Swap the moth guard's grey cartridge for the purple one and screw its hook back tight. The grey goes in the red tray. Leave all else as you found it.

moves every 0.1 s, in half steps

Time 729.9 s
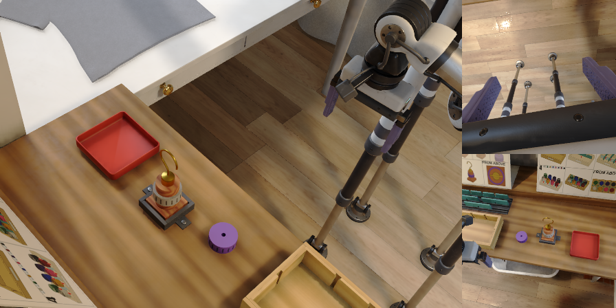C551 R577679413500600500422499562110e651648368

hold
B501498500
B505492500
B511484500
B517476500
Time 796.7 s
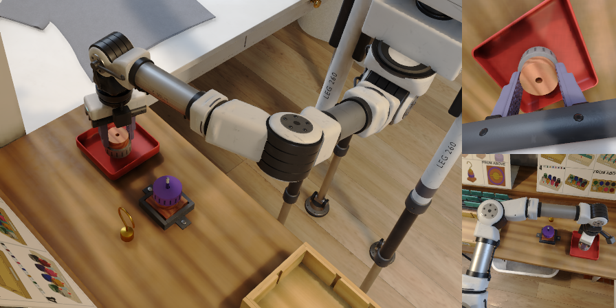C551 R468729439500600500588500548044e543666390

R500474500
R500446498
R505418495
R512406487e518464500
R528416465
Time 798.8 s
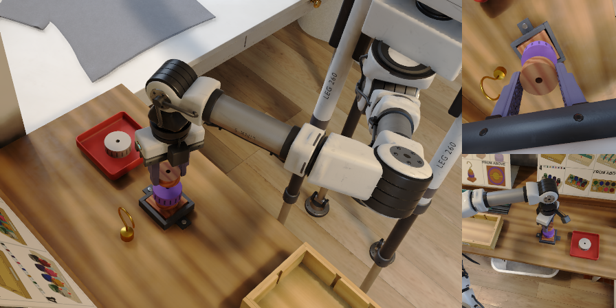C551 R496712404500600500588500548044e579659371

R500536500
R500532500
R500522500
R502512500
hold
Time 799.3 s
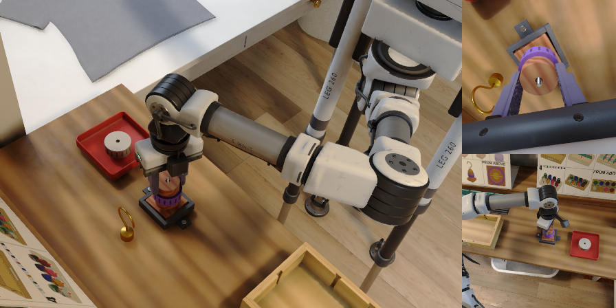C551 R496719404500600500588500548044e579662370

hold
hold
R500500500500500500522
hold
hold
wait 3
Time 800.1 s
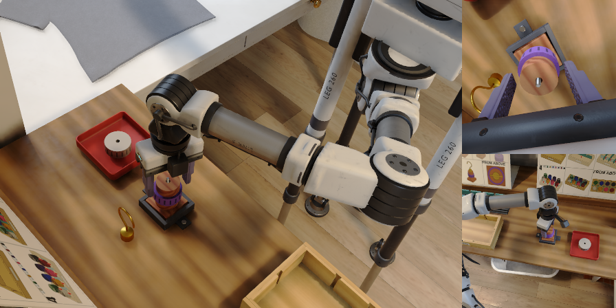C551 R496719404500600500588500548066e579662370

hold
hold
R498482500
R496460498500500500496
R489442489
R477438477
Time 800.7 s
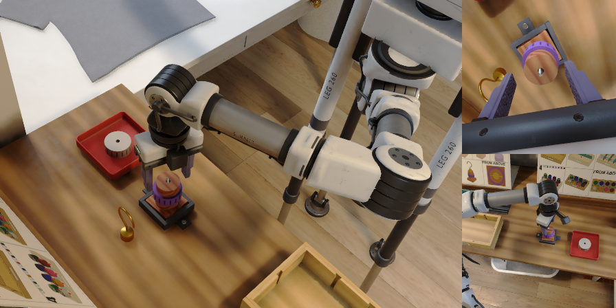C551 R495712403500600500588500548066e579659371

R459458457
R443482441e461512509
R437500434
R441506439
R459514457
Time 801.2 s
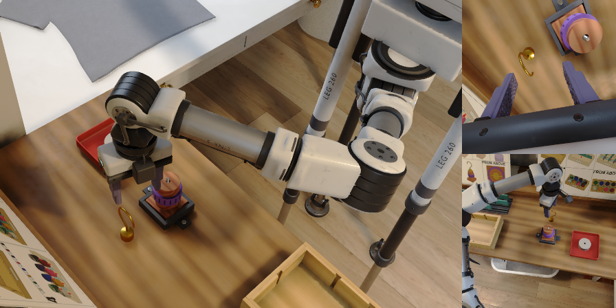C551 R482707389500600500588499548062e570660374

R477524475
R489520491
hold
hold
hold
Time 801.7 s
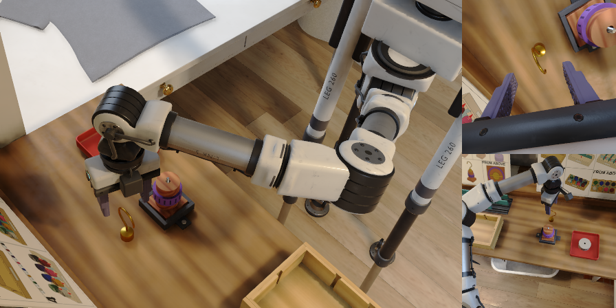C551 R478710386500600500588500548062e567662374

R502520498
R502544498
R500566500
R500574500
R500576500
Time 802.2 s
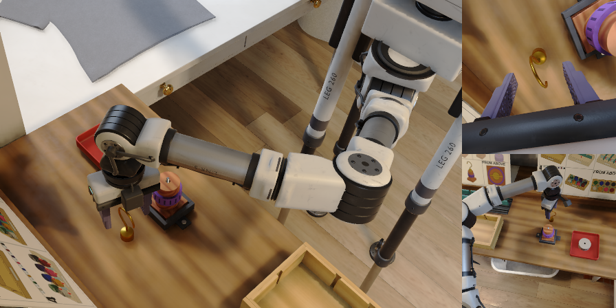C551 R479722386500600500588500548062e568667372

R500572500
R500558500
R500540500
R500520500
R500506500
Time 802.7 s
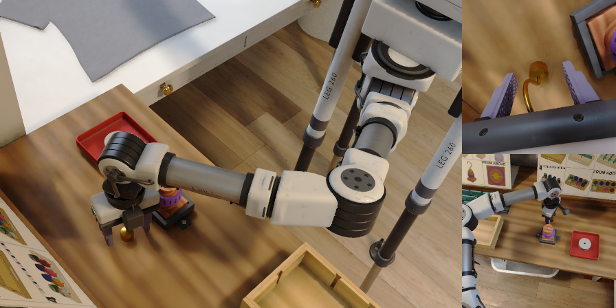C551 R479735386500600499588500548062e568673371

hold
R500500500502500500460
R500500500502500500460
R500500500500500500460
hold
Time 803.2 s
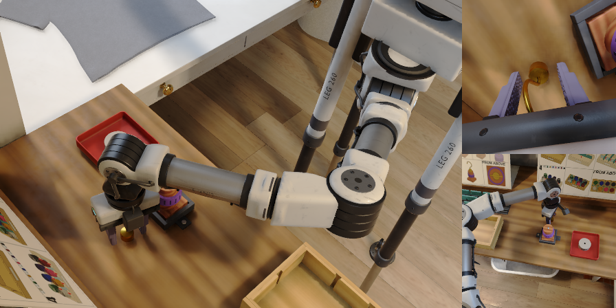C551 R479735386500600500588500548041e568674371

R500500500500500500460
R500500500500500500467
hold
hold
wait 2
R500476500500496500500
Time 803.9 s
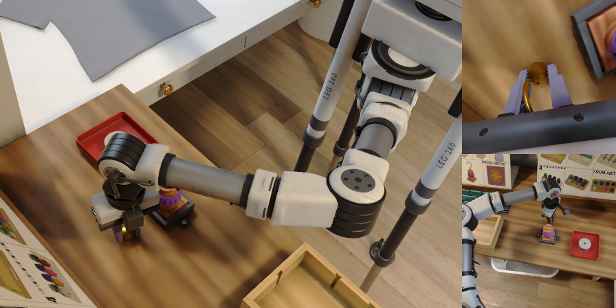C551 R479735386500600500588500548024e568674371

R500448500500490500500
R500416500500484500500
R502400502500480500500
R511394511500476500500
R523404523500472500500e515452510
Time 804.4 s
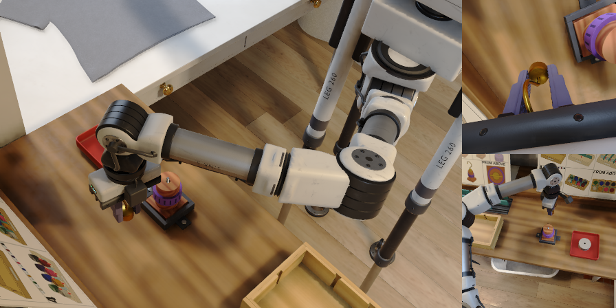C551 R479714387500600500580500561024e569663373

R545434546500470500500
R563468566500468498500
R568492571500470498500
R559504563500476498500
R537518541502484500500
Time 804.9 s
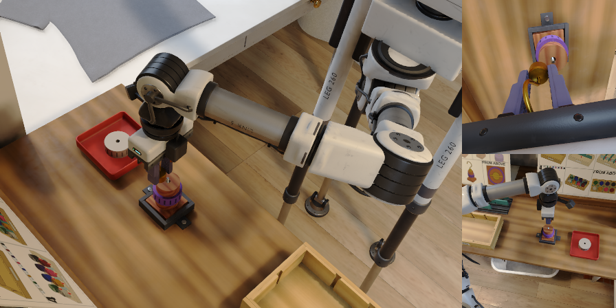C551 R494706401500600499561501579024e579653373

R518528518
R505522505
R502510502500500498500
hold
R500500500
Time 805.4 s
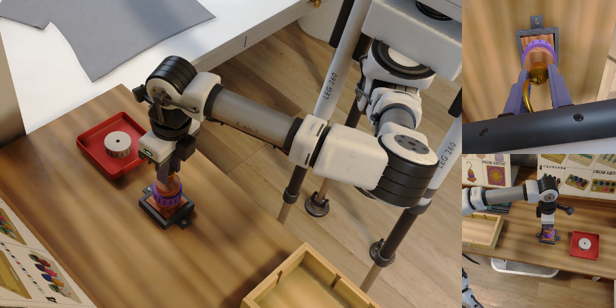C551 R496710404500600500558500581024e580654373

hold
R500506500
R500512500
R500516500
R500514500
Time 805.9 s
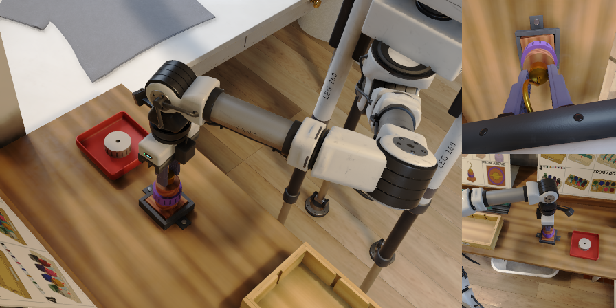C551 R496712404500600500558500581024e580655372

R500508500
hold
hold
R500504500500516500500
R500504500500536500500
R500504500500568500500e495530489
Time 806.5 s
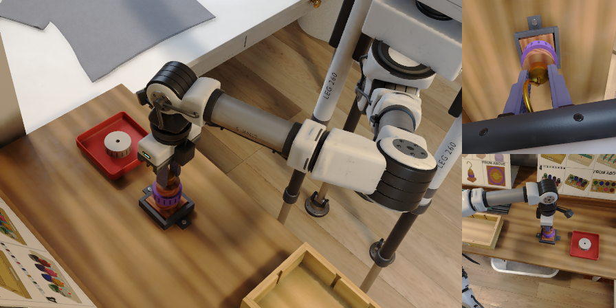C551 R496712404500600500568500574024e580656372

R500504500500598500500
R500504500500614500500
R500504500500616500500
R500504500500616500500
R500504500500616500500
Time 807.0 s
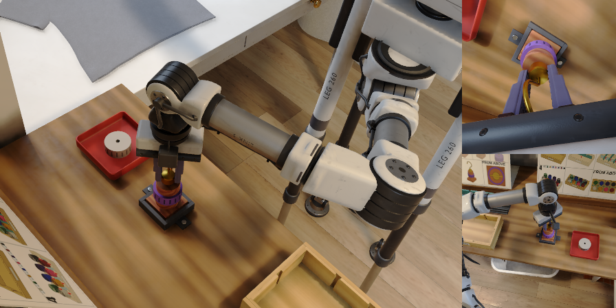C551 R496712404500600500600500497024e579665369

R500504500500616500500e491534493
R500504500500618500500
R500504500500618498500e498508498
R500504498500616498500
R502504498500616500500
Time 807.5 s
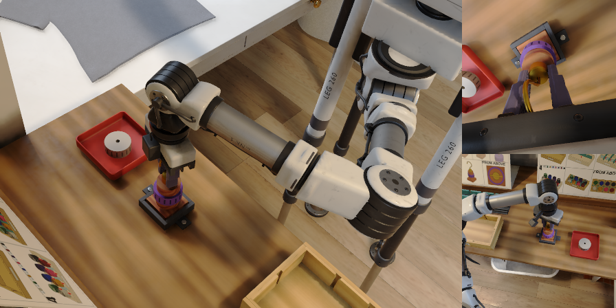C551 R496712404500600500538500408024e577670368

R502504498500616500500e500502500
R500504498498616500500e504488502
R500502498498616498500
R500502498500616498500e500500500
R500502498500616500500e502494500
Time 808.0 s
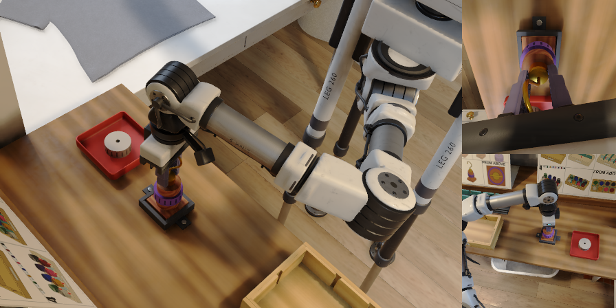C551 R496713404500600500439500420024e577670368

R500502498500616500500
R500502498498616500500e500500500
R500502498498616500500e502492502
R500502498500616500500
R500502498500616500500e498510498
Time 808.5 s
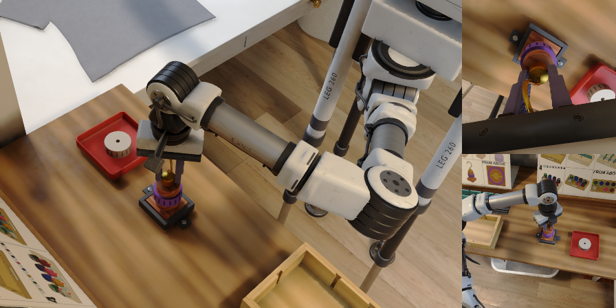C551 R496713404500600500401500513024e577670368

R498502498500614500500e500492502
R498502500498614500500
R500502500500616500500e498504500
R500502500500616500500e502496500
R500502500500614500500
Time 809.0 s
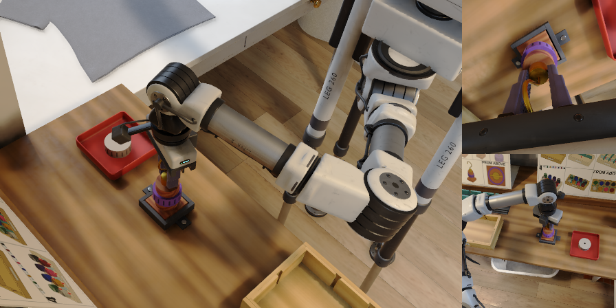C551 R496713404500600500461500592024e578670368

R498502500498612500500
R498502500500602500500
R498502500500566500500
hold
hold
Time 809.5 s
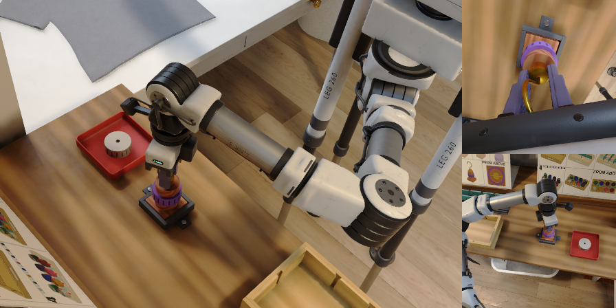C551 R496713404500600500530500596024e576674367

hold
R500502502500500500534
hold
hold
hold
hold
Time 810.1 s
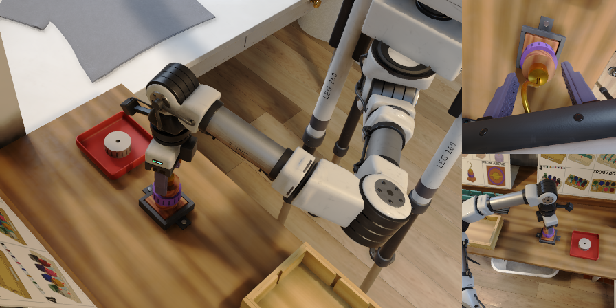C551 R496713404500600500530500595058e576674367

hold
R500500500500486500500
R500500500500464500500
R500500500500436500500e508476503
R500500498500408500500
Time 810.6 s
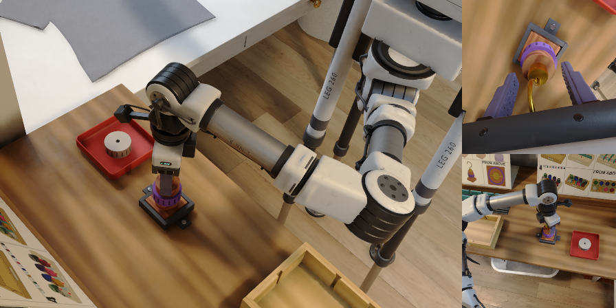C551 R496713404500600500497500600058e577671368

R500500498500392500500
R500500500500386500500
R500500500500384500500
R500500502500384500500
R500500500500386500500
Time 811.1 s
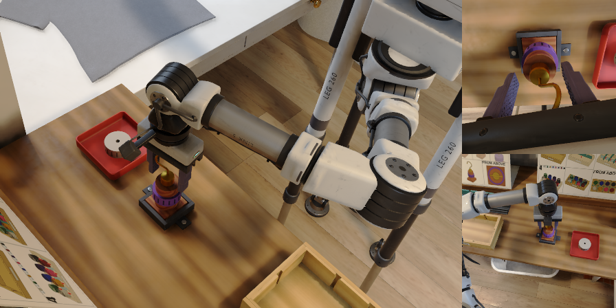C551 R496713404500600500412500548058e579663369

R500500500500386500500
R500500500500384500500e504490502
R500500500500384502500e502498500
R500500500500386500500
R500500500500386500500e500500500
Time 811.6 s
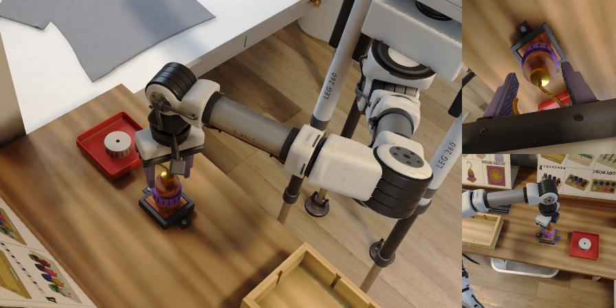C551 R496713404501600500414500449058e580659371

R500500500500384500500
R500502500500384502500e500510496
R500498500500384502500e502504498
R500500500500386500500e500504498
R500500498500386500500e500502498
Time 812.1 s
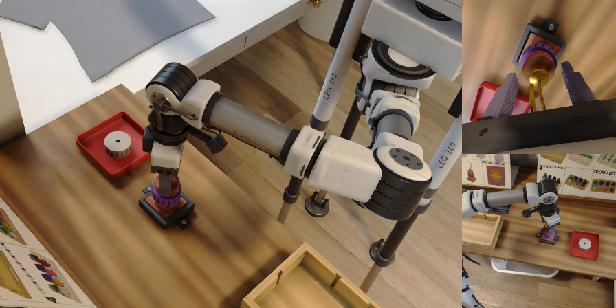C551 R496713404500600500491500400058e580660371

R500500500500384500500e502496500
R500500500500404500482e502498500
R500498500500442500500
R500500500500474500500
hold
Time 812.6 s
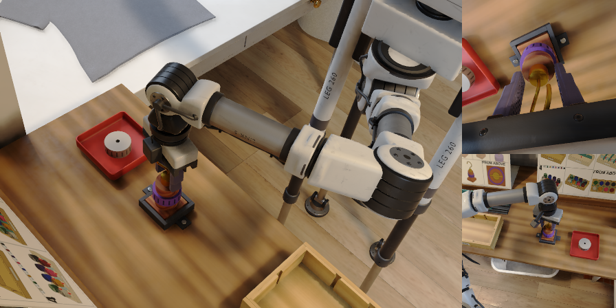C551 R496713404500600500556500417041e580659371

R500500500
hold
R500500500500500500473
hold
hold
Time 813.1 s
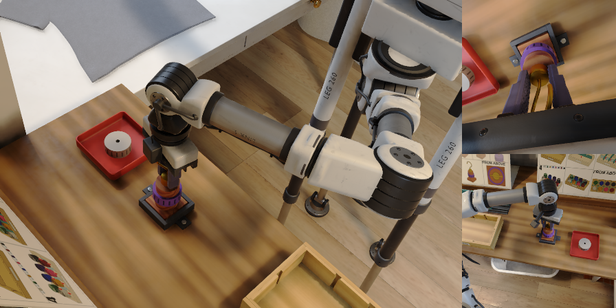C551 R496713404500600500557500418025e580659371

hold
R500500500500504500500
R500502500500512500500
R500502500500540500500
R500502500500578500500
R500502500500604500500
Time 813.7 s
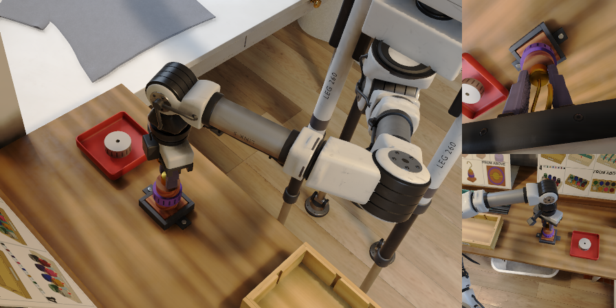C551 R496713404500600500531500405025e579661370

R498502500500614500500
R498502500500616500500
R498502500500616500500
R500502500502616500500
R500502502500616500500e494518497
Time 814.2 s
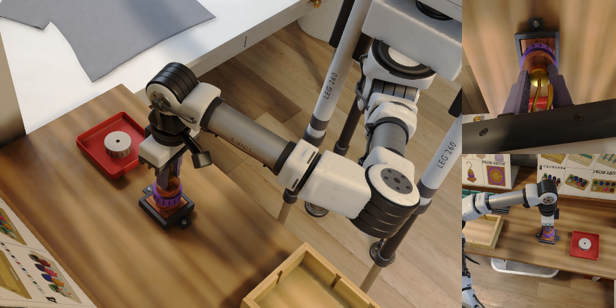C551 R496713404500600500433500425025e578669368

R500502502500616500500e498504500
R500502502500616498500
R500502500500614498500e498502500
R500502500500614498500e502490502
R500500500500616500500
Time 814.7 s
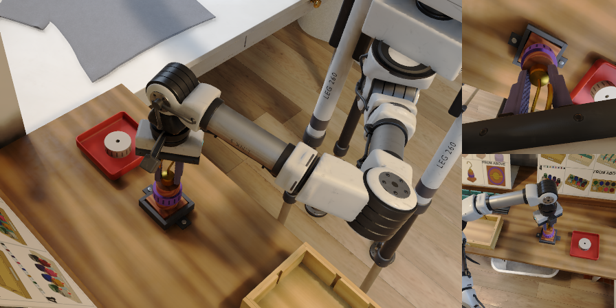C551 R496713404500600500402500520025e577669368

R500500500500616498500
R500500500500616498500e500492502
R502500500500616500500
R502500498498616500500
R500502498498616500500
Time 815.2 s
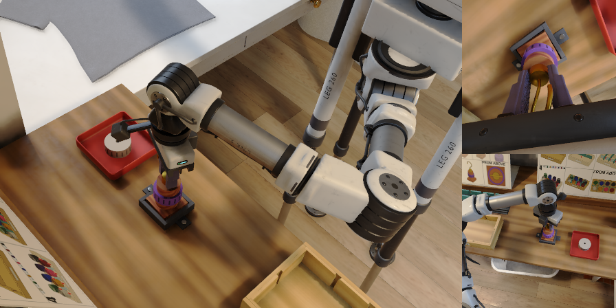C551 R496713404499600500469500595025e577672368

R500502498498602498500
R500500500500580498500
R500500500500552500500
R500500500500524500500
hold
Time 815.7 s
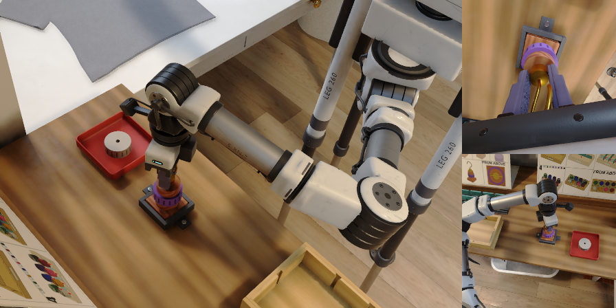C551 R496713404500600500529500596025e576675367

hold
R500500500498500500533
hold
hold
hold
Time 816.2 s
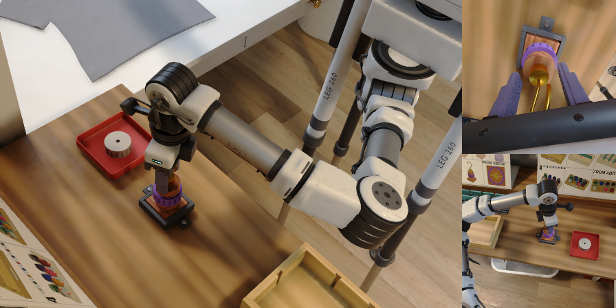C551 R496713404500600500530500595049e575675367

hold
hold
R500500500500492500500
R500500500502454500500
R500500500502412500500
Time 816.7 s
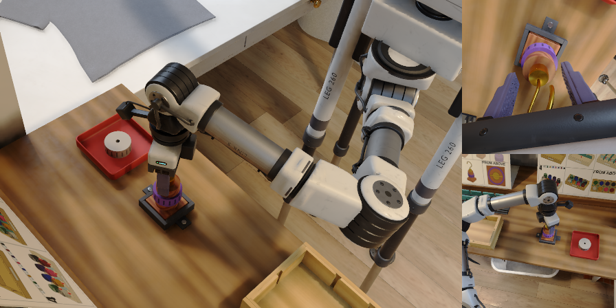C551 R496713404500600500508500600058e576674367

R500500500500390500500
R500500500500386500500
R502500500500384500500
R502500500500384500500
R500500500500384500500
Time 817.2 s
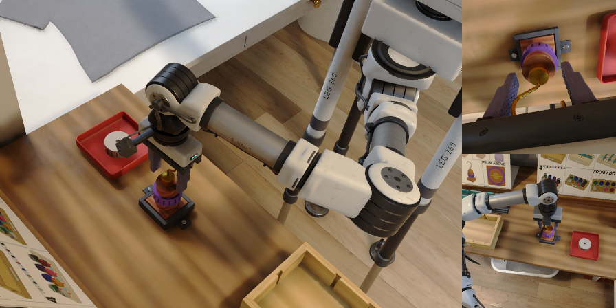C551 R496713404500600500425500566058e578668368

R500500500500384500500
R500500500500386500500
R500500500500386500500
R500500500500384502500e505478507
R500500500500384502500e504490502
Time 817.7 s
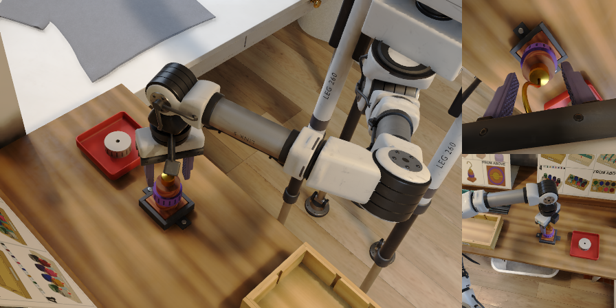C551 R496713404500600500409500458058e579660370

R500500500500386500500
R500500500500386500500e498502500
R500500500500384500500
R500502500500384500500e500506498
R500500498500384500500e500506498
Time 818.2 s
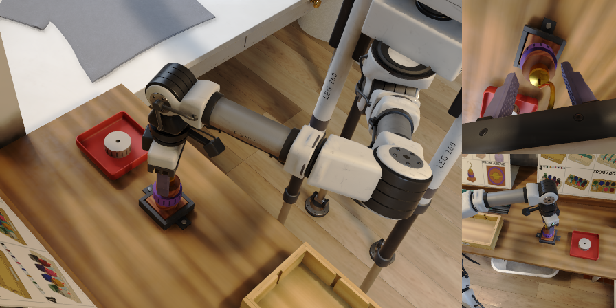C551 R496713404500600500480500402058e580659371

R500500500500386500500e500504498
R500498500500386500500e500504498
R500500500500384500500
R500502500500384500500e500500500
R500500500498384500500e500504498
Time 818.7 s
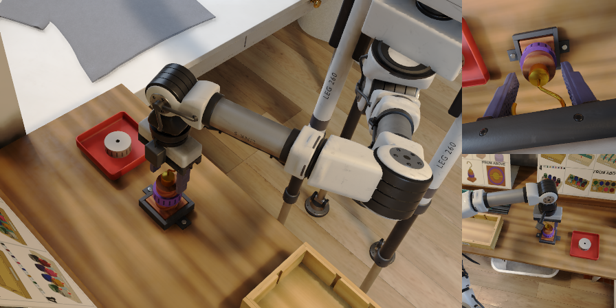C551 R496713404500600500581500442058e580659371

R500500500498386500500e500498500
R500500500500386500500e500500500
R500500500500384500500e500496502
R500500500500384500500e500500500
R500498500500384500500e500500500
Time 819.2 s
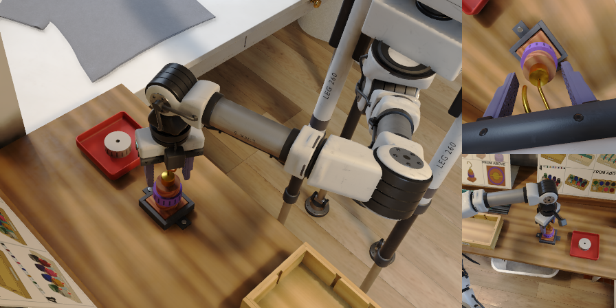C551 R496713404500600500595500532058e580659371

R500500500500390500482
R500500500500416500500
R500498500500446500500
R500498500500472500500
hold
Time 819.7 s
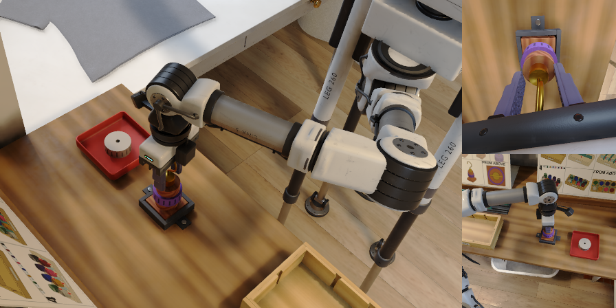C551 R496713404500600500555500583040e580656372

R500500500
R500500500500502500473
hold
hold
hold
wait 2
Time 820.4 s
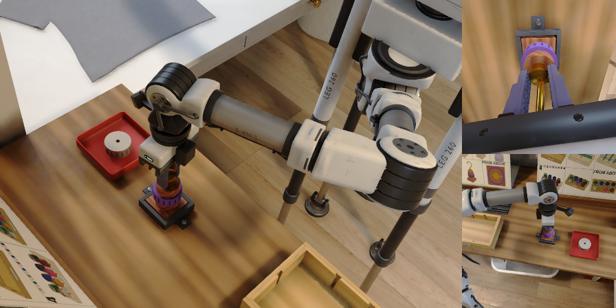C551 R496713404500600500556500583024e580655372

R500502500500516500500
R500504500500538500500
R500504500500570500500e495530489
R500504500500598500500
R500502500500612500500
